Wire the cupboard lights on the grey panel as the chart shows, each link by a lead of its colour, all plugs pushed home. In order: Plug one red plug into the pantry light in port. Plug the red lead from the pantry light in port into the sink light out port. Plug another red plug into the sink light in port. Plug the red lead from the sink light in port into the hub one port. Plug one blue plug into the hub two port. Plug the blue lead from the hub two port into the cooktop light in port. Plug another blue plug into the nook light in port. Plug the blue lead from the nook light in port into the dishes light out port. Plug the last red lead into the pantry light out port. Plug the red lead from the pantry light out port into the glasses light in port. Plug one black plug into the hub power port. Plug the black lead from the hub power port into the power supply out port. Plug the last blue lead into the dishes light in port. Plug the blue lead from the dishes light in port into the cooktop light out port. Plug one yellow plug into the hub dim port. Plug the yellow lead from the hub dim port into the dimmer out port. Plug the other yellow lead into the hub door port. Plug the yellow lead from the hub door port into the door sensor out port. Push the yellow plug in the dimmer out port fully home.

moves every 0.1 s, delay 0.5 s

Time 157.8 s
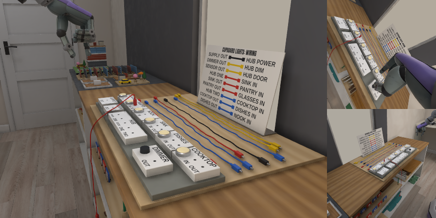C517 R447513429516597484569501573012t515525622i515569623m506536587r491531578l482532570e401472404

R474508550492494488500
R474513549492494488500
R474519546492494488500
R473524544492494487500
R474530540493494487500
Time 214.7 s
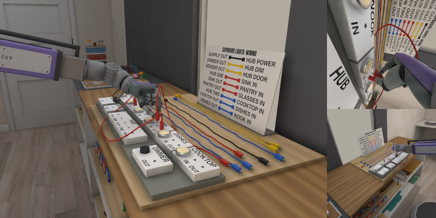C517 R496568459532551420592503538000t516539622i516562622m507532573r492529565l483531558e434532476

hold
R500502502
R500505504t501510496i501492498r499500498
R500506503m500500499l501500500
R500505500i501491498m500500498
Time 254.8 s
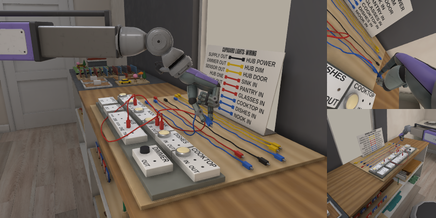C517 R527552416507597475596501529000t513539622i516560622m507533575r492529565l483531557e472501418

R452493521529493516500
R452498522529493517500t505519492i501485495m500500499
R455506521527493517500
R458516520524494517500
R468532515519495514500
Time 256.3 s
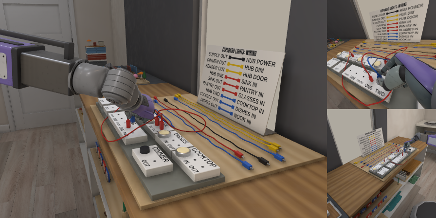C517 R479565441457567560584507553000t512539622i516560622m507533571r492528564l483531556e454528400

Ri501492498
hold
R500500500
R499503499
R498506498
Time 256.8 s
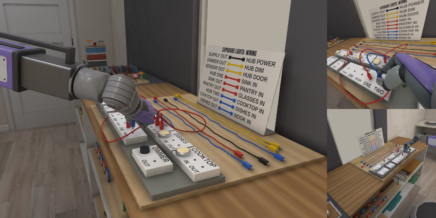C517 R479567441457568560584507553000t513539623i516561622m507533571r492529565l483531557e454529401

R499506498
R500505499
R500504500
R499504500
hold
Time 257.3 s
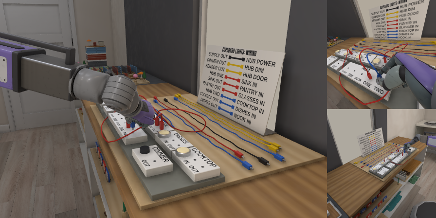C517 R478568441457568560584507553000t513539623i516561622m507533572r492529565l483531557e454530400

Rt503511496i501492498m500500501r500500499l501500502
Rt502513495i501490497
Rt503514494i502488497m500500499r500500498l500500501
Rt503516493i502486496
R500502501t504520491i503481494l500501500
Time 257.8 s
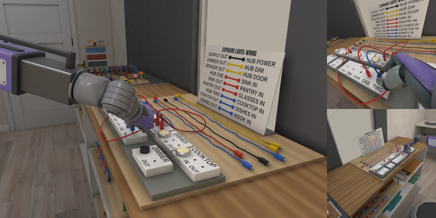C517 R478570441457568560584507553000t514539623i516561622m507533572r492529565l483531557e454532400

R500503501t503517493i502484495m500500499
R499502501496500496500i502485496l501500500
R498500501490499491500t503518492i502483495l501500500
R498499503484499487500t503520491i502481494
R498498504480499485500t503521490i502480493
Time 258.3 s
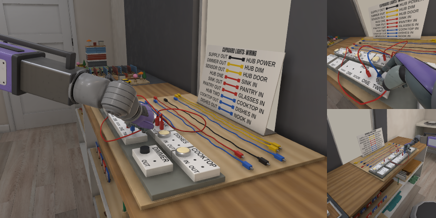C517 R478570441457568560584507553000t514540622i517561622m507533571r492529564l483531557e454532400

R498498504479499484500
R497498503479499483500
R497499503480499484500
R497500503482499485500t502519492i501482495
R499500502488500490500t503521490i502480493
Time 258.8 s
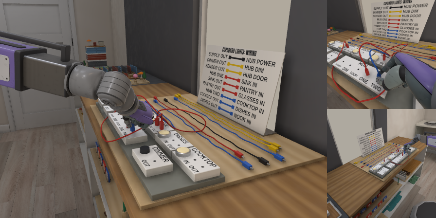C517 R478571441468583545585504553000t515540622i517561622m507533571r492529564l483531557e448525407

R500500500494500495500
hold
R500500500
hold
hold
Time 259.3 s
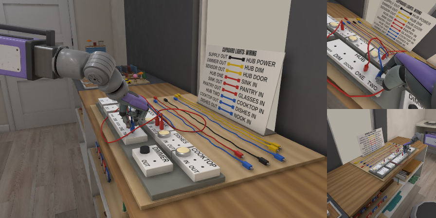C517 R478571442490598516584500554000t515540622i516561622m507533571r492529564l483531557e437519418

hold
Rt502518492i503483495
Rt501516493i502485496m500500499
Rt501515494i502487496
Ri502486496
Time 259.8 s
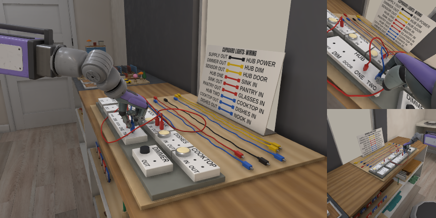C517 R478571442491598515584500554000t515540622i516561622m507533571r492529564l483531557e436519419

Rt502517493i503484496
Rt502521491i503481494
R500502499t503524489i504477492
R501503499
R501505499
R500507499
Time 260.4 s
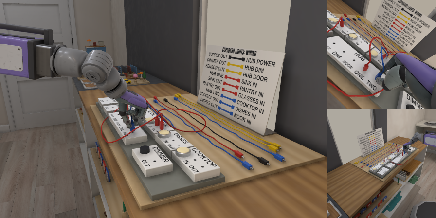C517 R478571442491598515584500554000t514540622i516561622m507533570r492529564l483531557e436519419

R499508499
R500509500
R500510500
R500508501
hold
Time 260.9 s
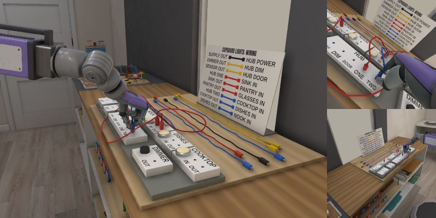C517 R478571441491598515584500554000t514540622i516561622m507533570r492529564l483531557e437519419

R499505500
hold
hold
R500505500t504522490i503478493
R500504500t502511496i501489497
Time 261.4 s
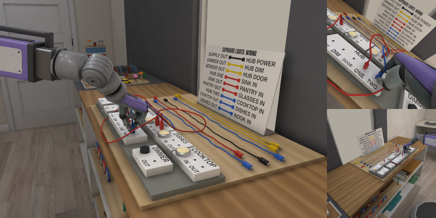C517 R478573441491598515584500554000t513540622i516561622m507533570r492529564l483531557e437521419

R500502500t501500500i501500500r500500501
R500501500t500499500i500501500r500500501
R500500500r500500499
Rt500500499i500501500r500500499
Rt500499499
Rt500495500i499505501m500500502r500500501l500500501
Rt501488500i499508501m500500506r499501505l500500506
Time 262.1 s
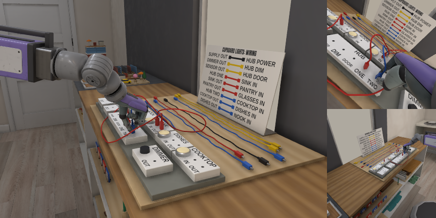C517 R478573441491599515584500554000t513539622i516563622m507533570r492529565l483531557e437521419

Rt501490500i499506500m500500509r499501506l500500505
Ri500502500m500502508r499500504l500501509
Rt501499500i500499500m500501505r500500506l500501505
R500495499t501500500i500498500m500501503r500500505
R500488498i500497500m500501503r500501503l500501502
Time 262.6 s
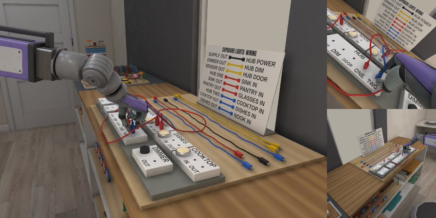C517 R478573441491598515584500554002t513533622i515568623m507533572r492529566l483531558e437520419

R501475497i500498500m499502504r499502504l500501505
R502459497
R502450503m500501504
R501449514501501501500m500501503
R500459532502502502500t500501500i500498500
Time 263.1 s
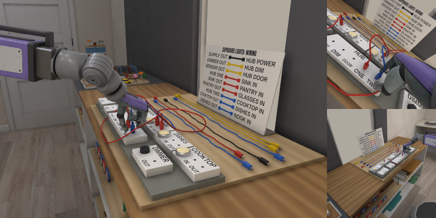C517 R478571441491598515584500554009t515527622i515568623m507534582r492530575l482532566e437519419

R501477550503502503500t501506499i501493499m500500499r500499498l500500499
R501491563504503504500t500501500i500499500m500500501r500500499l500500501
R501497567505504505500t500501500m500500501
R500499567505504505500m500500501
R501500567505503504500
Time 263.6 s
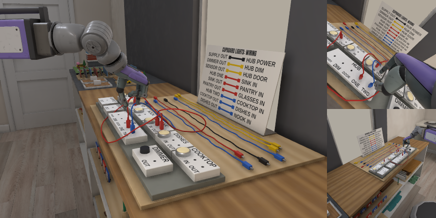C517 R479549446490598516585500552009t515528622i515567623m506536587r491532579l482532570e437501423

R501500568505503504500
R501500568505503504500
R501501568505504504500
R501503568505504503500
R500505567505503503500
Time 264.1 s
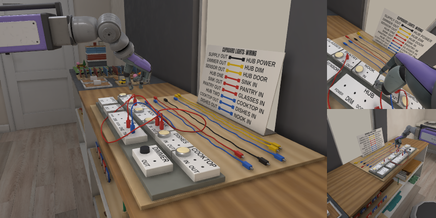C517 R480547479483596522588504548006t515530622i515566623m506536587r491532578l482532570e440500447

R500507567505503504500
R501510566505503504500
R501512565505504504500
R501516565505504503500
R500520562505503503500
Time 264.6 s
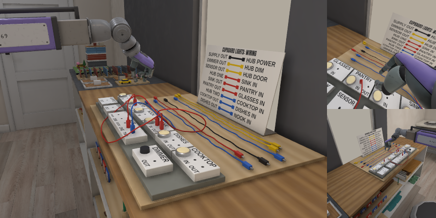C517 R480548513478593530590507543006t515530622i515566623m506536587r491532578l482532570e444502473

R500531553505502503500
R500544536504502502500
R500552519
R500549506
R500538500
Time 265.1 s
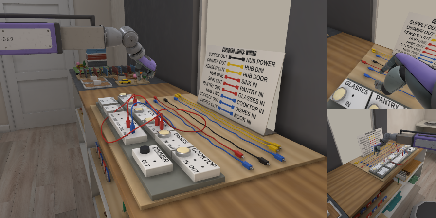C517 R481555546474589538592510539006t515530622i515566623m506536587r491532578l482532570e448509500

R500522498
R499509498
hold
hold
hold
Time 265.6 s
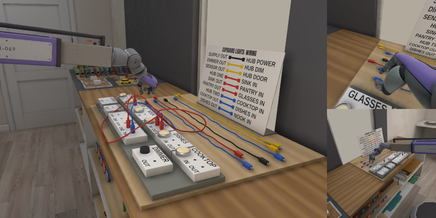C517 R481577557473587541592511537006t515530622i515566623m506536587r491532578l482532570e450528508

R500499499
hold
R501499498
hold
R500499498
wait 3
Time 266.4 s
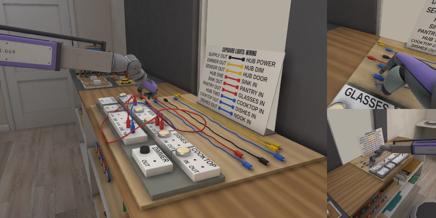C517 R481580557473587541592511537006t515530622i515566623m506536587r491532578l482532570e450530508

R503502501
R505505502
R505507501
R502508500
R500507499
R499506499t500502500i500498500
R499504499t500505500i501495499
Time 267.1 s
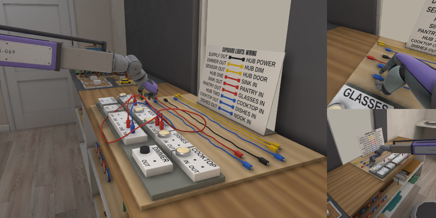C517 R482581557473587541592511537006t515530622i515566623m506536587r491532578l482532570e451531509

R500503499
Rt500504500
R499501499t500504500i499500500
Ri499502500
Rt499504500i499501500
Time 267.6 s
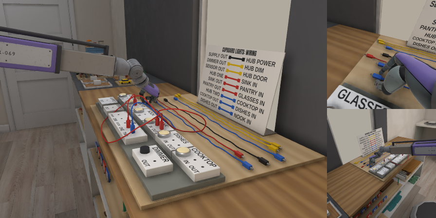C517 R483585557473587542592511537003t515532622i516564623m506536587r491532578l482532570e451535509

Rt500504500
Rt500504500i500501500
Rt500499500
hold
Rt500504498i499503500m500500499
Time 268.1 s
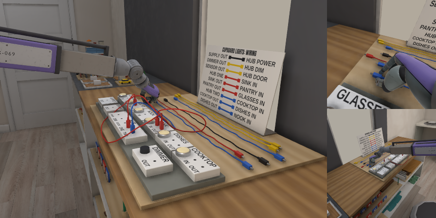C517 R483585557473587542592510537000t515537622i516564622m506536587r491532578l482532570e451535509

Rt501511496i500496499m500499496r500499497l501500498
Rt502517494i501490498m500498496r500499496l502499496
Rt502515494i502488498m500498496r500499496
Rt501513494i501487497m500498496r500499496l502499496
R499497500i501488497r500499496l501499496
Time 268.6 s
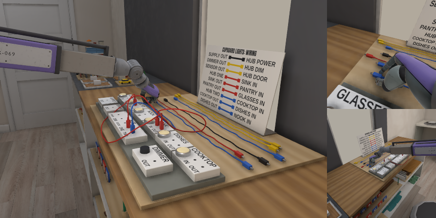C517 R483585557473587542592510537000t515538622i516564622m506536587r491532578l482532570e451535509

R499490500t501514494m501498496r500499496l501499496
R499476499t501511496i502490498m501498496r500499496l501500496
R500459499t500506498i501495499m500498496r500499496l501500497
R501448493499500500500t500505498i501497499m500498496r500499496l501500498
R503442485496500499500i500497499m500498496r500499496l500501498
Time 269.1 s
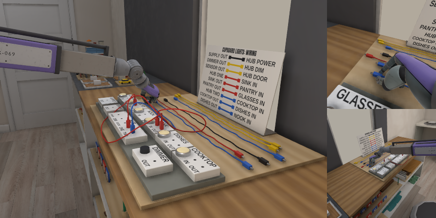C517 R483585557473587542592510537000t516542621i516564622m506536584r491530574l483531564e451535509

R506445472493500497500t500507498i501494499m500499496r500500496
R509451461490500495500t500508497i501492499m500499496r500500496l500501499
R511459452488500494500t500510496i501490498m501499496r500500496l500500499
R513464445487500493500t500511495i501489497m501499496
R513471442486499493500t501513495i501488497m500499496r500500497
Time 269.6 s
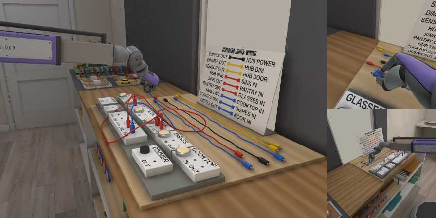C517 R483565555474588540592511537000t516541621i516565622m506534581r492529569l484530559e451517507

R514476440484499493500t501514494i502487496m500499496
R514482439483499492500i502487497m500499496
R515487438483499492500m500499496
R515492436483499492500m500499496
R515496435483499492500
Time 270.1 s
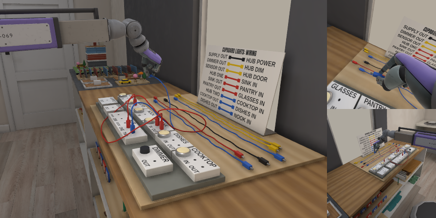C517 R489545530484596521593508535000t515542621i516564622m507534577r492529565l483531557e451497494

R515499435483499492500
R515500435483500492500
R515502436483500492500
R515504435482499491500
R516506435482499491500t503513495m500500498
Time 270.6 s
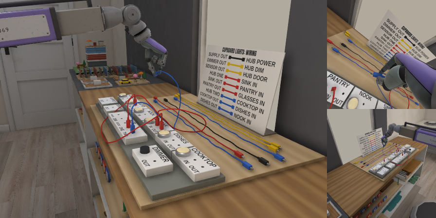C517 R497539498497600493594505534000t514542621i516564622m507533572r492529565l483531557e451491479

R515509437483499492500
R515512437483499492500
R515515437483498492500
R514517439483498492500
R514519439483499493500
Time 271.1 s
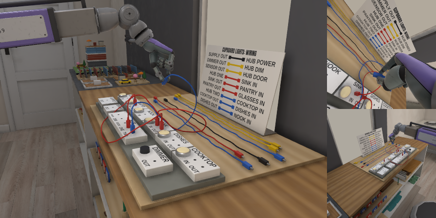C517 R505541465510593465594502534000t514542621i516564622m507533571r492529565l483531557e451494463

R514522440484499493500
R514524441484499493500
R513526443484499493500
R513529445485498493500
R511530452487498494500
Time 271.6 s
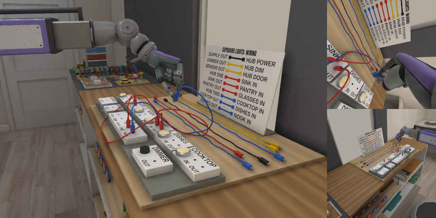C517 R513547433522578442593500536000t515542621i516564622m507533570r492529565l483531557e452506446

R508529463490499495500
R505525475493499497500
R502517489
R500509497t503510496i501489497
Rt502505498i500494499r500500498l501500500
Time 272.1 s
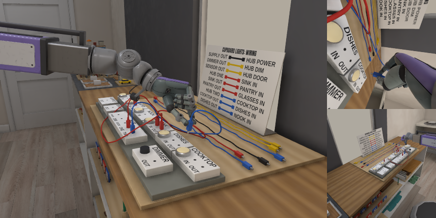C517 R520560405531559425593499537000t515542621i516564622m507533570r492529565l483531557e454524430

Rt502503499i500496499m500499500l501500501
Rm500500501r500501499l501500502
Rt501507499i501493499m500500502
hold
Rt501509498l501500502
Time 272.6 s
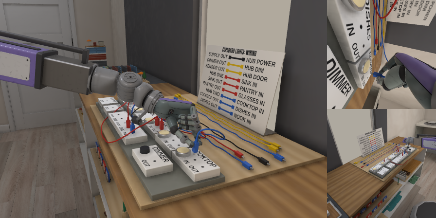C517 R521567398533553422592499538000t515541622i516564622m507533570r492529564l483531556e455532426

hold
hold
R499500500
hold
Rt500510496m500500501r500500499
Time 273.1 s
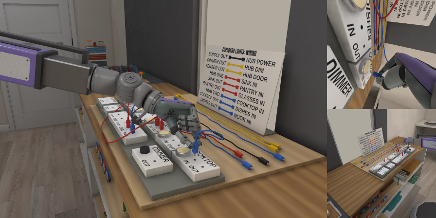C517 R521567398533553422592499538000t516540623i516563622m507533572r492529565l483531557e455532426

hold
Ri501493499
R500502500t501510496m500499500r499500498l500500501
R500504499m500499499
R500505499
R499505499
